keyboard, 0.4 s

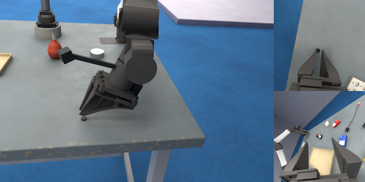R -610 230 526, 75 25 -61, -60 65 -47, 75. L -89 333 416, -40 91 -13, -22 5 97, 17. Camera 361, 5 55 84, 100 -10 0

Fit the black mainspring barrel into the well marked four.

L> d1 f5 s5 i1 z6
